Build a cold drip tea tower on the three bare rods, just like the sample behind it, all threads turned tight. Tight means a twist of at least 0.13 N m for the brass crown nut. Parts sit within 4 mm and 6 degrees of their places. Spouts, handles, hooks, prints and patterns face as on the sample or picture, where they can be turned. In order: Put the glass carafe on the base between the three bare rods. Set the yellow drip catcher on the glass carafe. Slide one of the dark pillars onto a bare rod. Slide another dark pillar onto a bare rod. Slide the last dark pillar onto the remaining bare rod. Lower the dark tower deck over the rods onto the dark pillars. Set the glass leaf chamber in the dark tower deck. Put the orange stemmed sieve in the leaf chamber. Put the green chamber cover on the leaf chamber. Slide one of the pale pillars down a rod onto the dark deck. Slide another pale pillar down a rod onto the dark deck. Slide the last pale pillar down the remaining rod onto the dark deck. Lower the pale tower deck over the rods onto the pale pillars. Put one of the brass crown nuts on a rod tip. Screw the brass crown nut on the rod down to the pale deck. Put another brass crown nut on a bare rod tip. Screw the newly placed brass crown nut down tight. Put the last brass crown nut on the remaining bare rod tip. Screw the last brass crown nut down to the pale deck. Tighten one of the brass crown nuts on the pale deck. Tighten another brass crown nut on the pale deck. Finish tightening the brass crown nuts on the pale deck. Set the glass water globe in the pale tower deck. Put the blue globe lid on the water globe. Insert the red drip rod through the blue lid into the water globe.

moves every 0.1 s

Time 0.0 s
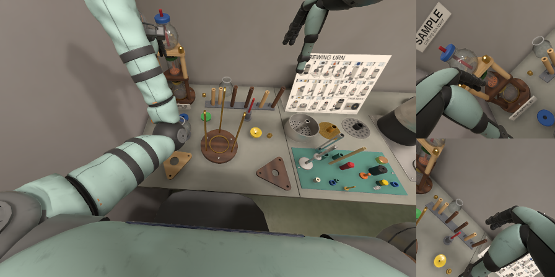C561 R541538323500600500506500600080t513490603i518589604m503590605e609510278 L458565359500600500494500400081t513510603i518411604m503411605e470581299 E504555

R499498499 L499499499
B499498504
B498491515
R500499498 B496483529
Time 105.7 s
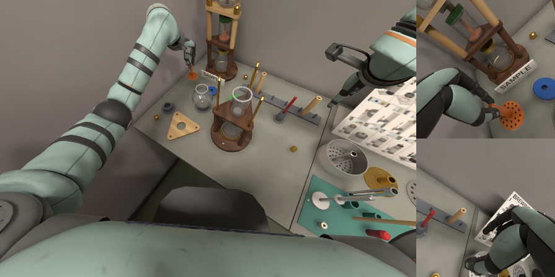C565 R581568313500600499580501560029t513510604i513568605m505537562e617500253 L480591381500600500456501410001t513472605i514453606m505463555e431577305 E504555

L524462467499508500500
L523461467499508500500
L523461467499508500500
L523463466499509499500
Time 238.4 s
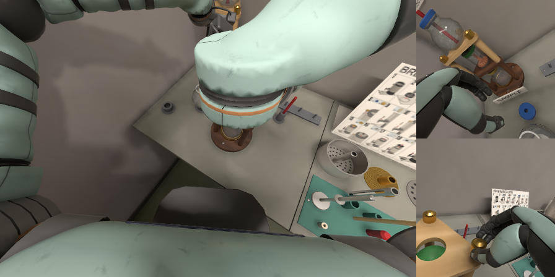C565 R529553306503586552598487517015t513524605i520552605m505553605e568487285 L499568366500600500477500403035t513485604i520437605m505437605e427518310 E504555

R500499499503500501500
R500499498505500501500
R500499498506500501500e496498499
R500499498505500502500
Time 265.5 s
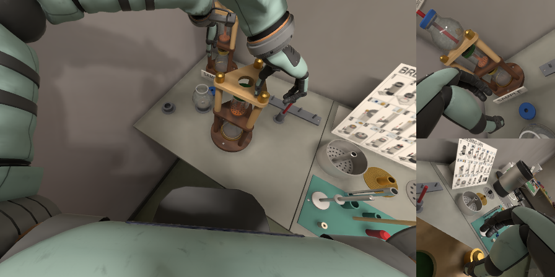C565 R534558307500600500596500471050t511505604i520568605m506568605e573488285 L499568366500600500477500403035t513485604i520437605m505437605e427518310 E504555

R513500493t502509500
R512500488t500512500
R507500484t497516500
R503500482t493519500
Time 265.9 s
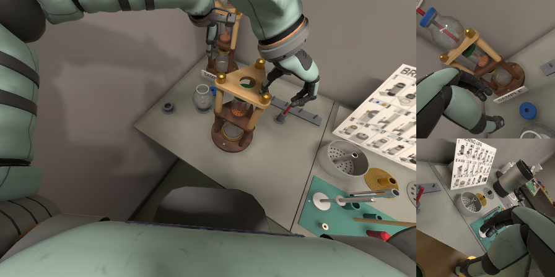C565 R538558304500600500596500471058t524498604i520568605m506568605e578488282 L499568366500600500477500403035t513485604i520437605m505437605e428518309 E504555

R498500483t488523500
R493500485t483526499
R491500490t479528499
R491500497t481530498
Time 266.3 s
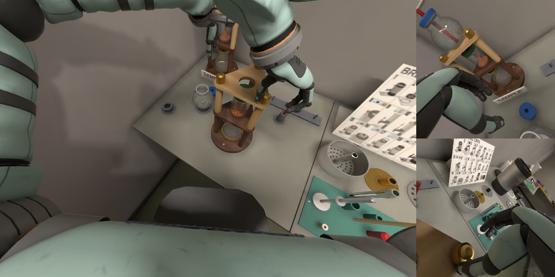C565 R534558300500600500596500470047t514508604i520568605m506568605e575488284 L499568366500600500477500403035t513485604i520437605m505437605e427518309 E504555

R495500507t492521496
R496500513t501496501
R491500511t504487502
R487500507t507483503
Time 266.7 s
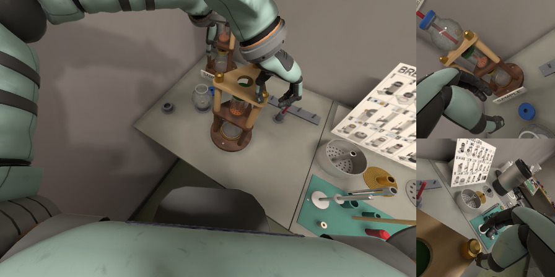C565 R530558305500600499596500471034t506521603i520568605m506568605e569489287 L499568367500600500477500403035t513485604i520437605m505437605e427518310 E504555

R490499503t509486502
Rt503494501
Rt501499500
Rt499501500
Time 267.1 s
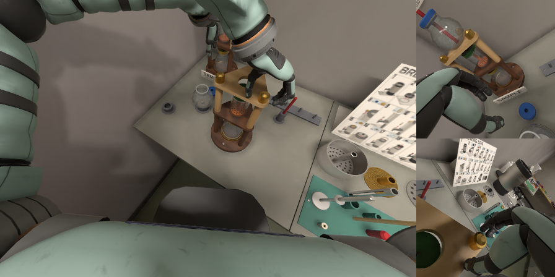C565 R528558306500600499596500471046t513509605i520568605m506568605e567489287 L499568366500600500477500403035t513485604i520437605m505437605e427518310 E504555

hold
hold
R507498497
R514497496
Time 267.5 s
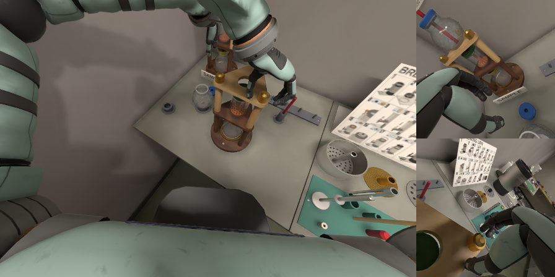C565 R528558306500600500596500471045t513510605i520568605m506568605e569489287 L499568366500600500477500403035t513485604i520437605m505437605e427518310 E504555

R514497500
R512498504
R512499503t501502500
R513500500t502506500
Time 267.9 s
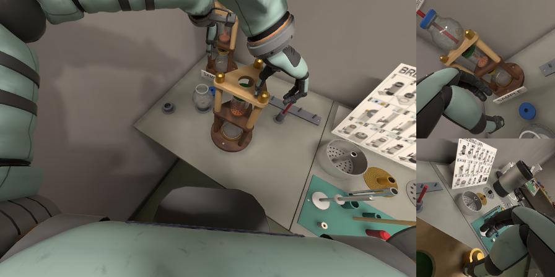C565 R534558307500600500596500471051t511504604i520568605m506568605e573488285 L499568366500600500477500403035t513485604i520437605m505437605e427518310 E504555

R513500494t502510500
R511499488t500513500
R506499484t496516500
R501500482t493519500
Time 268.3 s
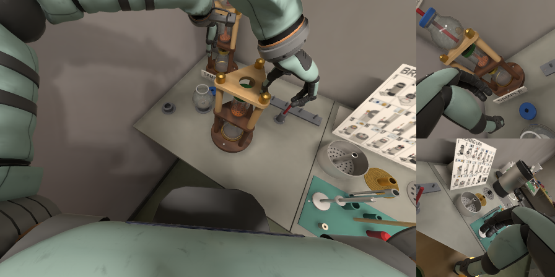C565 R538558305500600500596500471056t523499604i520568605m506568605e577488282 L499568366500600500477500403035t513485604i520437605m505437605e427518309 E504555

R496499483t488522499
R492499485t484524499
R490500490t478525499
R490499494t474525498
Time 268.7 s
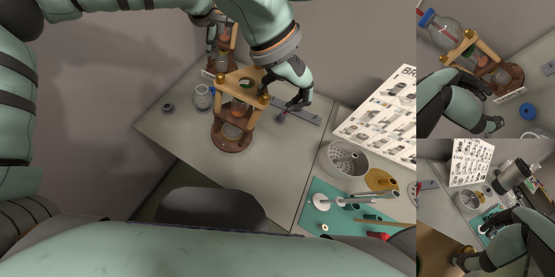C565 R534558301500600500595500470053t531502603i520568605m506568605e574488283 L499568365500600499477499403035t513485604i520437605m505437605e427518308 E504555

R494499501t478526497
R498500509t491515497
R493501511t502493502
R487501509t506486503
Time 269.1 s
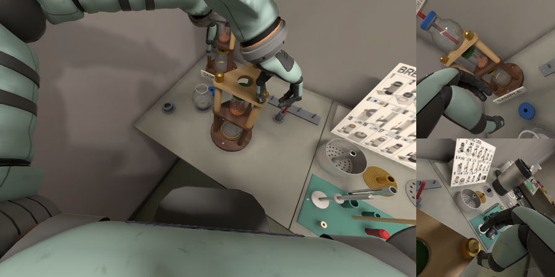C565 R530559305500600499596500471029t505526601i520568605m506568605e569489287 L499568367500600500477500403035t513485604i520437605m505437605e427518310 E504555

R490499504t508483503
R496498499t506488501
Rt502495500
Rt501499500
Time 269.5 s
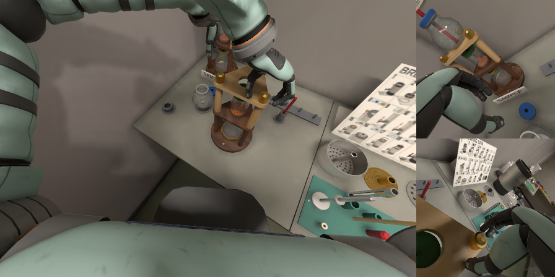C565 R528559306500600499596500471046t513510604i520568605m506568605e568489287 L499568366500600500477500403035t513485604i520437605m505437605e427518309 E504555

hold
hold
R507498498
R514497496
